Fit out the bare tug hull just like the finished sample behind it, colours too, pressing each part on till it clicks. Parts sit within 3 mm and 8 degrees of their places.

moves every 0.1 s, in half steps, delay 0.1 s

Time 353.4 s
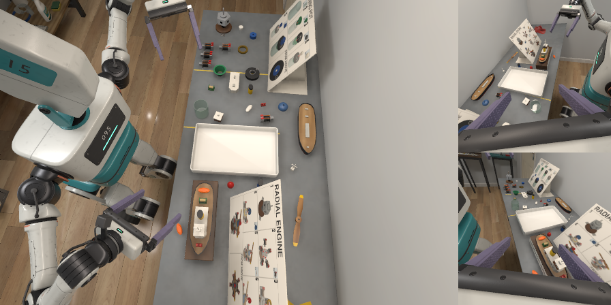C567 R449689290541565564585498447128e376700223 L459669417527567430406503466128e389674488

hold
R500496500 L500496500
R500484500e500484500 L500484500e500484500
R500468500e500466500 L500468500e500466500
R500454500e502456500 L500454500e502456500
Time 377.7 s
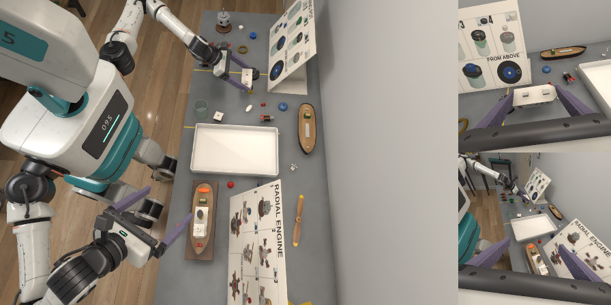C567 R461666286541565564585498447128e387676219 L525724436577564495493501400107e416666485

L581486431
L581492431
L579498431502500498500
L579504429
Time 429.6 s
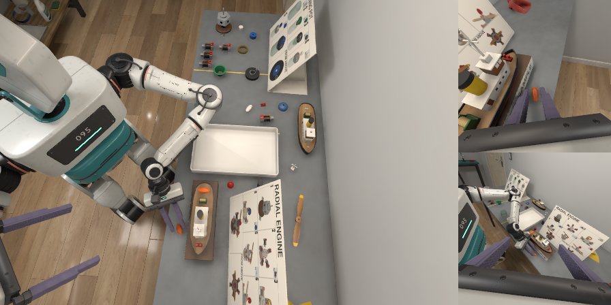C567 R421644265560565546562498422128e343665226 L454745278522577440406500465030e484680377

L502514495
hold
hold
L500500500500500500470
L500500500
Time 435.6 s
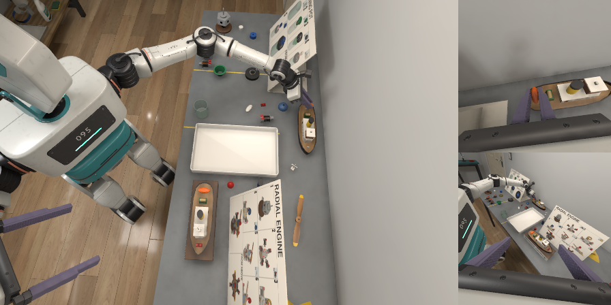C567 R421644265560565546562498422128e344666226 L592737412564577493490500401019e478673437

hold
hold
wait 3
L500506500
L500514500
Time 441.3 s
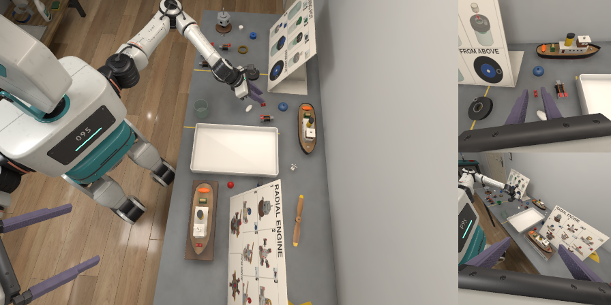C567 R421644265560565546562498422128e343666226 L537735420564576508513500401034e444669468

hold
hold
L509522501500498500500
L516542503
L520550502
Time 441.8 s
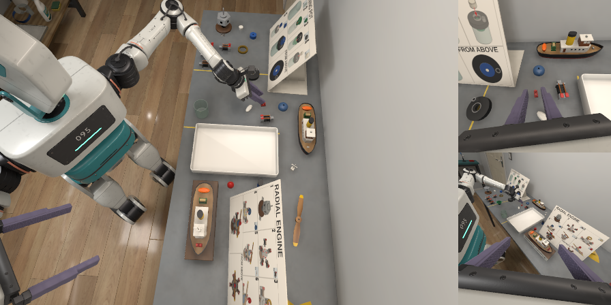C567 R421644265560565546562498422128e343666226 L539738420564577509514500401034e446669468

L520546503
L516538503
L511528502
L504514501
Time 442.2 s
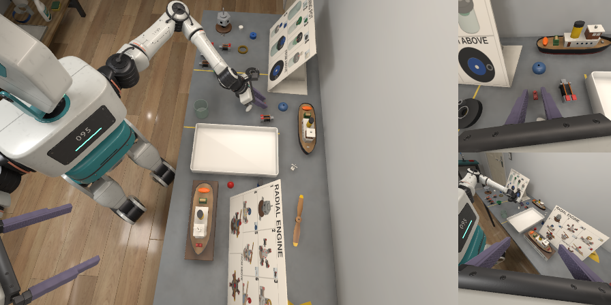C567 R421644265560565546562498422128e343666226 L543748420564577509514500401034e450669465

L502504499
hold
L500500500500500500466
hold
hold
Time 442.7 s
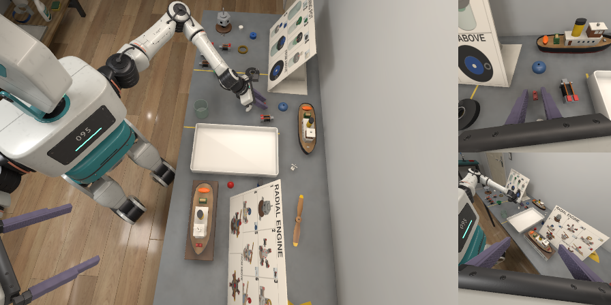C567 R421644265560565546562498422128e343666226 L543749421564577509514500401034e451669465

hold
hold
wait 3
L500496500
L500482500
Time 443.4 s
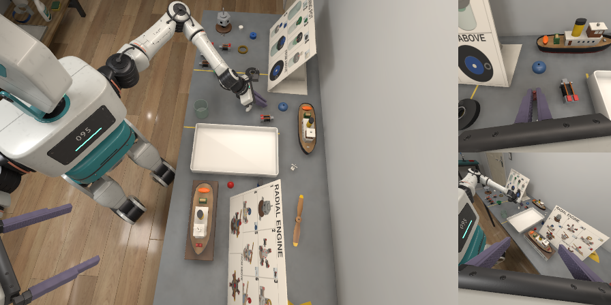C567 R421644265560565546562498422128e343666226 L543749421564577509514500401011e451669465

L497466499
L489456498
L483456500
L489472498
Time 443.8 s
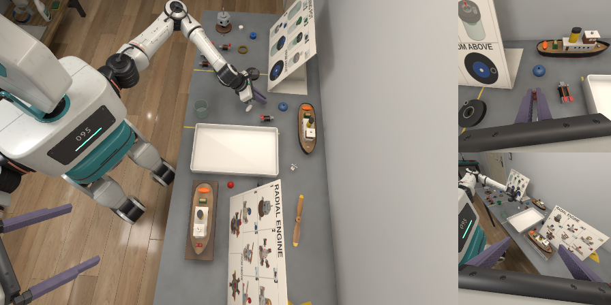C567 R421644265560565546562498422128e343666226 L541741420564577509514500401011e449669466

hold
L500500500
hold
L500496500
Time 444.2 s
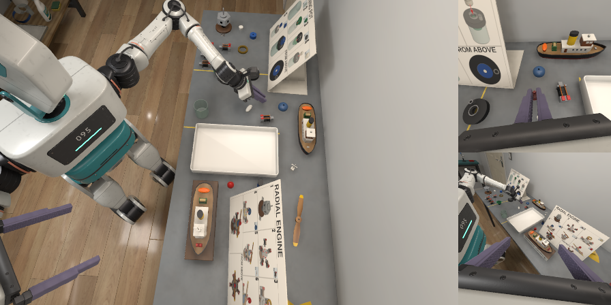C567 R421644265560565546562498422128e343666226 L540739420564577509514500401011e447668467

L500474500
L502446499500502500500
L506424494500504500500
L515416482500504500500
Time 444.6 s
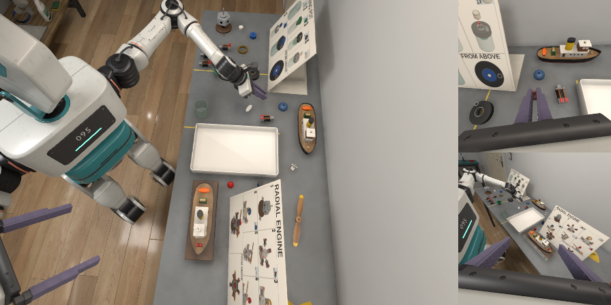C567 R421644265560565546562498422128e343666226 L541731420564577508513500401011e446668468

L536430458500504500500
L556454436500506500500
L568478423500508500500
L571492418500508500500
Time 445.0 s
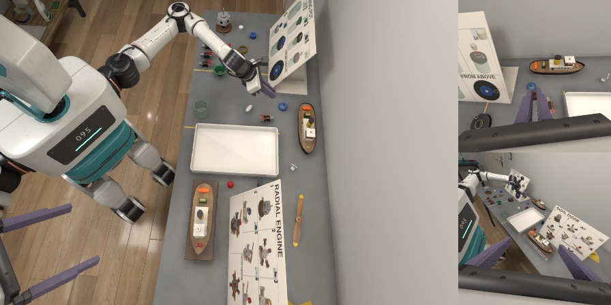C567 R421644265560565546562498422128e343666226 L550717409564577505508500400011e454668463

L571498418499508498500
Re501500502 L571500418501508497500e567498430
L571500418501506497500e563496425
L573498417499506498500e557498421
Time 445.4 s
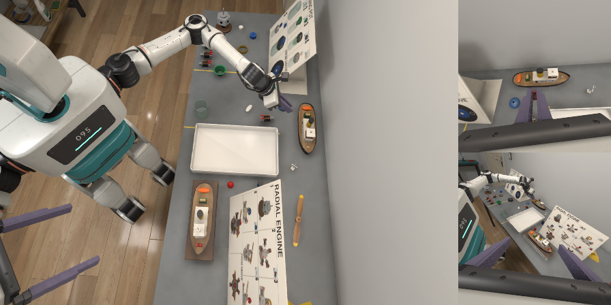C567 R421644265560565546562498422128e343666226 L565717391564577502503500400011e470669448

L571502418499508498500e552502418
L571504418499508498500e545502412
L570514420499508498500e540504408
L565528426501508496500e531508408
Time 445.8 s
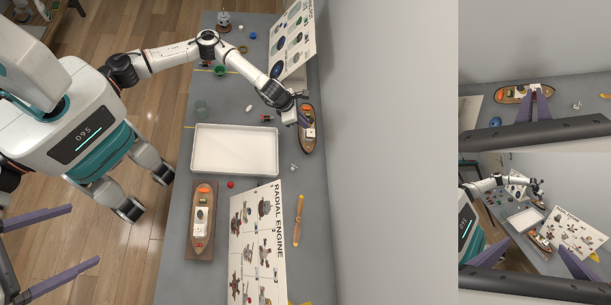C567 R421644265560565546562498422128e343666226 L580718373563578498497500400011e482669428

L544552451501506496500
L522570478499504498500
L509570495499504498500
L502558499
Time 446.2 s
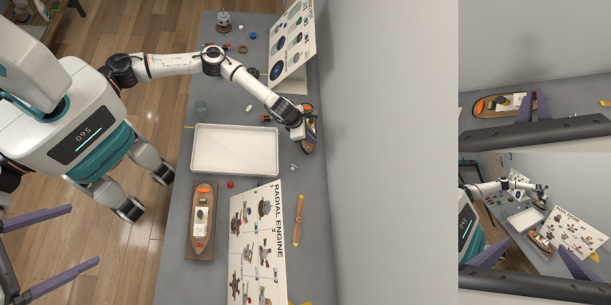C567 R421644265560565546562498422128e344666226 L588730363564577495493500400011e486672413

L501540502
L501526502
hold
hold
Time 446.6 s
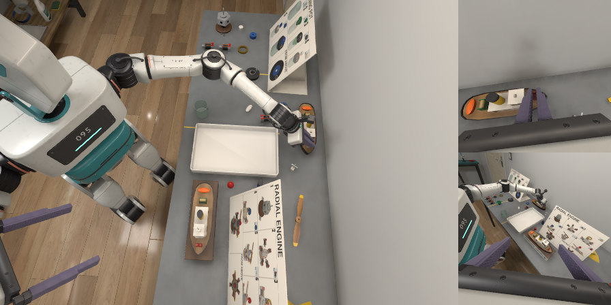C567 R421644265560565546562498422128e344666226 L588738363564577495492500400011e486676413

L500500500
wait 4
L497508499
L497516499500502500500
L500518500
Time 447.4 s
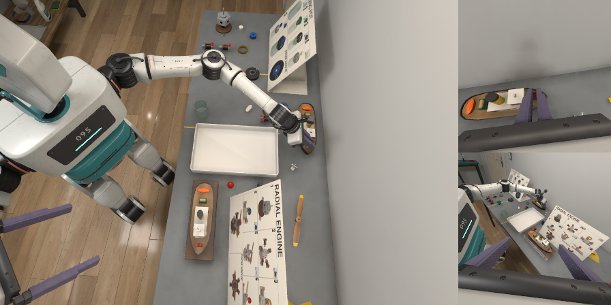C567 R421644265560565546562498422128e344666226 L588738363564577495492500400011e486677413

L500514500
L499512498
L500510500
L501510502
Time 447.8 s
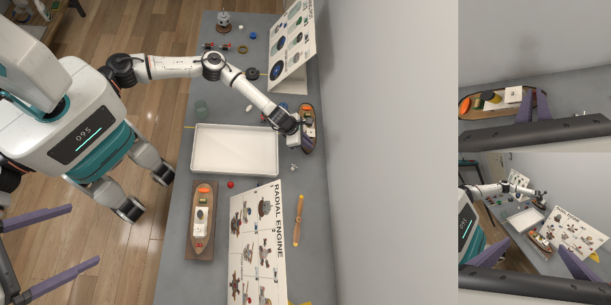C567 R421644265560565546562498422128e344666226 L588742363564577494491500400011e486678412

L500510500
L500516500
L498524501
L498532501
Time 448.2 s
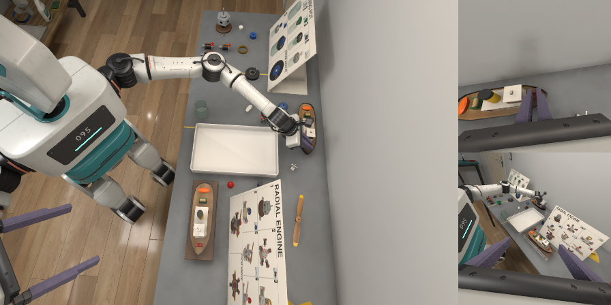C567 R421644265560565546562498422128e344666226 L588743363565576494491500400011e486679412

L498538501
hold
L500534500
L498520501
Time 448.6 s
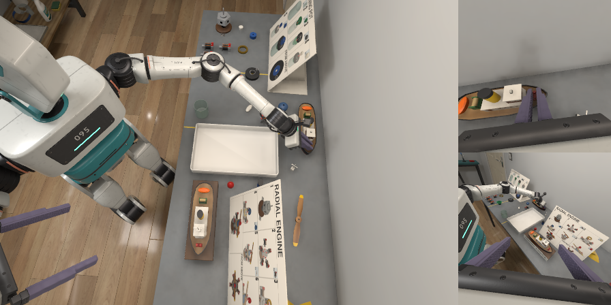C567 R420644265561565546562498422128e343666226 L588743363566575494492499400011e486680413

L498502501
L498496501
L500492500
hold
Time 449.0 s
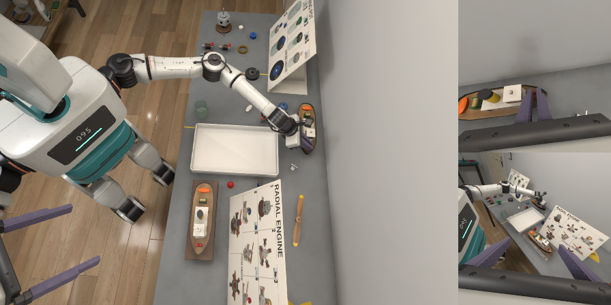C567 R421645265560565546562498422128e344666226 L588743363564577494491500400011e486679413

L500492500
hold
hold
hold
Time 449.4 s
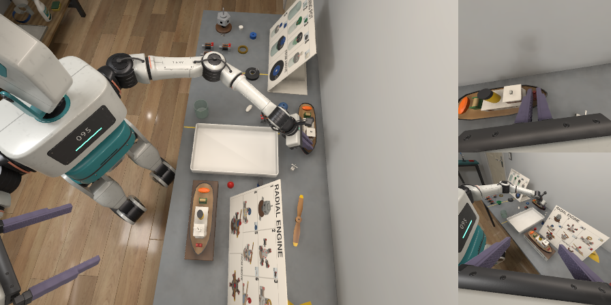C567 R421644265560565546562498422128e344666226 L588743363564577494491500400011e486679413

L500502500
L500504500502500499510
L500504500502500499507
hold
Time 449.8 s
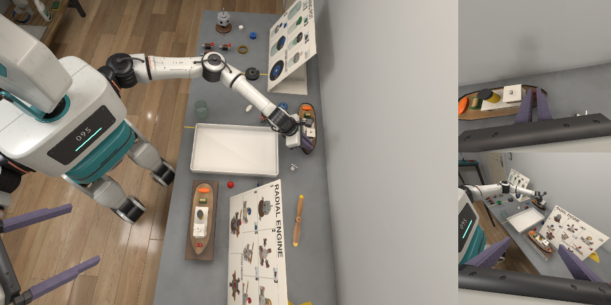C567 R421644265560565546562498422128e344666226 L588743363564577494491500400011e486679412

hold
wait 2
L498498501
L489482500
L482466498500502500500
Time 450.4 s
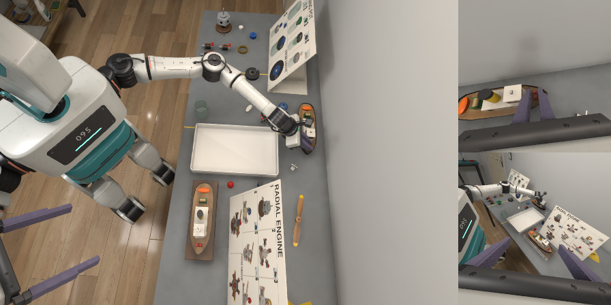C567 R421644265560565546562498422128e344666226 L588743363564576495491500400018e486679412

L473466490500508500500
L467474480500516500500
L467482471500522500500
L467488467498524501518
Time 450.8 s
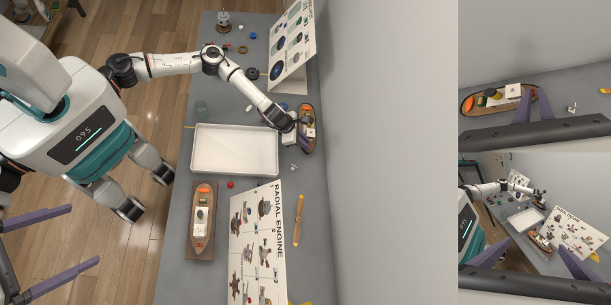C567 R421644265560565546562498422128e344666226 L582736361564576491485500401018e485676419

L464492464498528501500
L458492460501532502500
L456492458501532502500e494490519
L458490460500532500500
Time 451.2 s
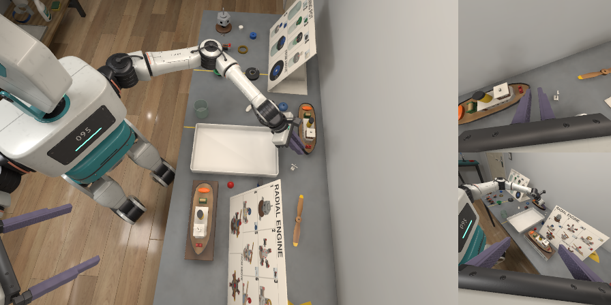C567 R421644265560565546562498422128e344666226 L574734353560576477465500406019e483675424

L462492465500528500500
L466494470500524500500
L478496478498518501500
L486496486499510503500
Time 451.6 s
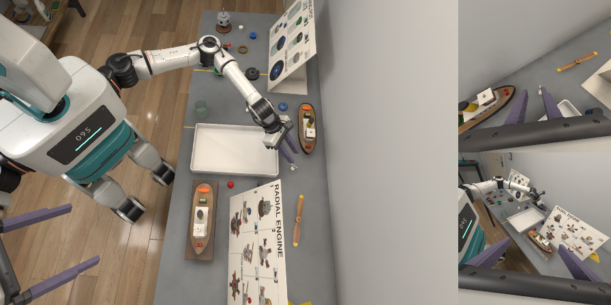C567 R421644265560565546562498422128e343666226 L565732345555576465446501416036e482674428

L493498492501504502500
hold
hold
hold
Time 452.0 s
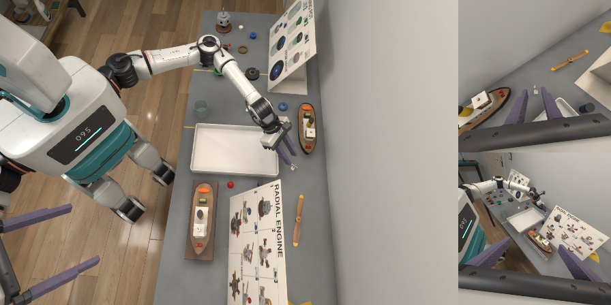C567 R421644265560565546562498422128e343666226 L563732343552577463442500419036e482674428

hold
L508524493500502500500
L517550488
L522564484
L522562484
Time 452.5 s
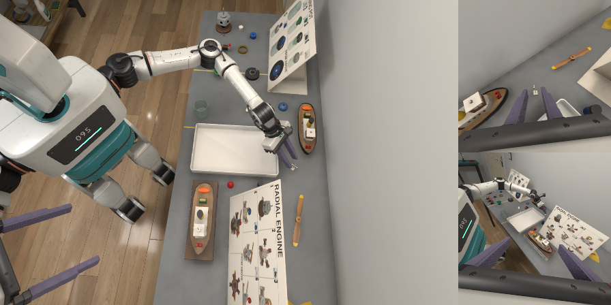C567 R421644265560565546562498422128e343666226 L566739342552577462441500419036e483676425

L517550488499502498500
L512534492
L507516495
hold
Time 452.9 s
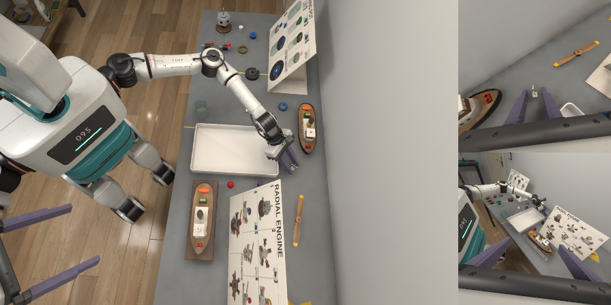C567 R421644265560565546562498422128e343666226 L569748339552576462440500420036e484681419

hold
L501500502500498500464
hold
hold
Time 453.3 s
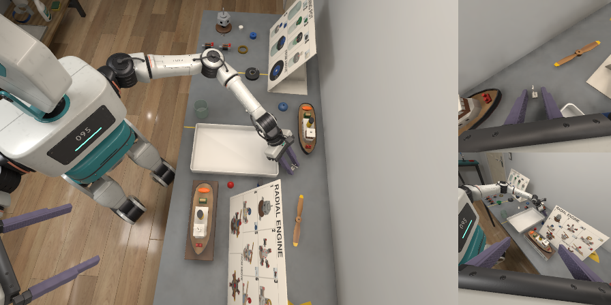C567 R421644265560565546562498422128e343666226 L569749339552576462441500419036e484681418

hold
hold
hold
hold
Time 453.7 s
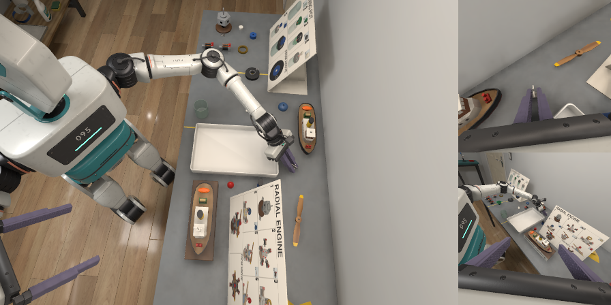C567 R421644265560565546562498422128e343666226 L569749339552576462441500419013e484681418

hold
L500498500
L498482501
L497466503
L492456507
L486456509
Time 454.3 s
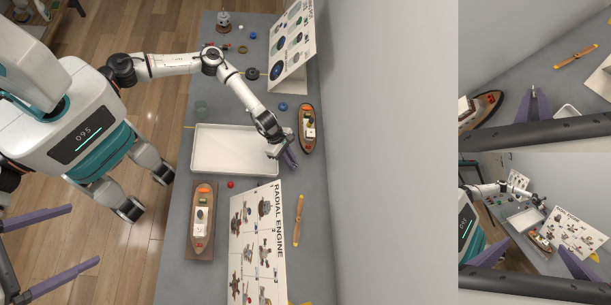C567 R421644265560565546562498422128e343666226 L569744339552576462441500419013e484680420

L490470508
hold
hold
hold
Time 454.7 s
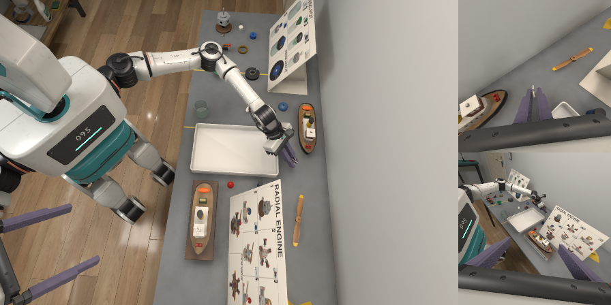C567 R421644265560565546562498422128e343666226 L567739341552576462441500419013e483677423

L514488521500492500500e499488504
L529474545500480500500
L539464563500472500500
L545460573500468500500
